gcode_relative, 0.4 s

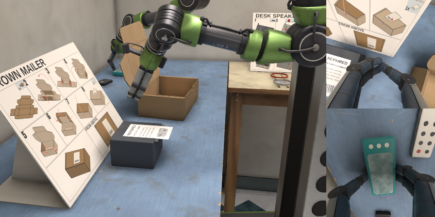R 582 -584 816, 0 0 -100, -96 30 0, 50, tips 0 -31 144, 12 36 146, -12 36 146. L 475 121 931, 42 0 -91, 0 -100 0, 0, tips 0 3 144, 12 -5 146, -12 -5 146. Base. Camera 408 1092 1252, -1 -94 -35, -100 2 -1

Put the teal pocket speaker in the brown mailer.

T1 G91 G1 X-2.3 Y4.2 Z32.9 A0.0 B0.0 C0.0 S35.1
T1 M100 (index) 0.0 -1.2 -0.1
T1 M100 (middle) 0.0 -1.2 -0.1
T2 G91 G1 X0.3 Y-0.3 Z-0.1
